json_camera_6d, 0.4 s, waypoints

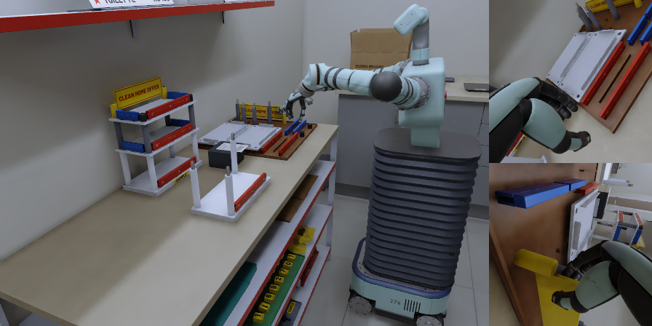R 192 -276 1975, -66 49 57, -42 39 -82, 22, tips 13 22 104, 18 56 105, 3 57 105. L 205 -184 1463, 5 91 41, 76 23 -61, 31, tips 13 -18 104, 18 -61 105, 3 -62 106. Base. Camera 1507, -5 -91 -40
{"right": {"position": [0.192, -0.276, 1.975], "rotation": [0.620, 0.783, 0.050, -0.423, 0.387, -0.819], "gripper": 0.022, "thumb": [0.013, 0.022, 0.104], "index": [0.018, 0.056, 0.105], "middle": [0.003, 0.057, 0.105]}, "left": {"position": [0.205, -0.184, 1.463], "rotation": [0.653, -0.340, 0.676, 0.756, 0.234, -0.612], "gripper": 0.031, "thumb": [0.013, -0.018, 0.104], "index": [0.018, -0.061, 0.105], "middle": [0.003, -0.062, 0.106]}, "base": [0.000, 0.000, 0.000]}

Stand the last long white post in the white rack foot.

{"right": {"position": [0.180, -0.266, 1.985], "rotation": [0.618, 0.785, 0.045, -0.431, 0.387, -0.815], "gripper": 0.022, "thumb": [0.013, 0.022, 0.104], "index": [0.018, 0.057, 0.105], "middle": [0.003, 0.057, 0.105]}, "left": {"position": [0.205, -0.184, 1.463], "rotation": [0.653, -0.339, 0.677, 0.755, 0.234, -0.612], "gripper": 0.031, "thumb": [0.013, -0.018, 0.104], "index": [0.018, -0.061, 0.105], "middle": [0.003, -0.062, 0.106]}, "base": [0.000, 0.000, 0.000]}
